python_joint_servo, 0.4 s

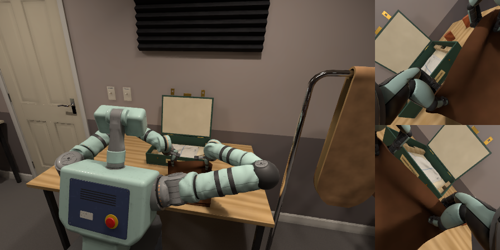R joints 83 115 -62 139 93 -56 63, 460 -304 122, 3 1 -100, 98 20 3, 4, tips 16 33 104, 18 54 103, 7 45 108. L joints 124 23 -81 107 102 -110 143, 454 -117 122, 3 0 -100, -100 8 -3, 6, tips 12 -21 105, 19 -39 105, 3 -40 107. Torso joints 118. Base. Camera -382 -394 703, 90 22 -37, 24 -97 1
right.servo_j([1.446, 2.006, -1.083, 2.426, 1.620, -0.983, 1.106])
right.gripper.move(0.004)
right.move_thumb(0.016, 0.033, 0.104)
right.move_index(0.018, 0.054, 0.103)
right.move_middle(0.007, 0.045, 0.108)
left.servo_j([2.165, 0.403, -1.406, 1.860, 1.787, -1.924, 2.491])
left.gripper.move(0.006)
left.move_thumb(0.012, -0.021, 0.105)
left.move_index(0.019, -0.039, 0.105)
left.move_middle(0.003, -0.040, 0.107)
torso.move(0.118)
base.move(0.000, 0.000, 0.000)

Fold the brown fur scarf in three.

right.servo_j([1.543, 2.051, -0.963, 2.368, 1.821, -1.055, 1.025])
right.gripper.move(0.000)
right.move_thumb(0.015, 0.053, 0.096)
right.move_index(0.017, 0.053, 0.103)
right.move_middle(0.004, 0.031, 0.101)
left.servo_j([2.285, 0.456, -1.343, 1.842, 1.867, -1.987, 2.464])
left.gripper.move(0.000)
left.move_thumb(0.014, -0.046, 0.097)
left.move_index(0.015, -0.025, 0.097)
left.move_middle(0.004, -0.030, 0.101)
torso.move(0.121)
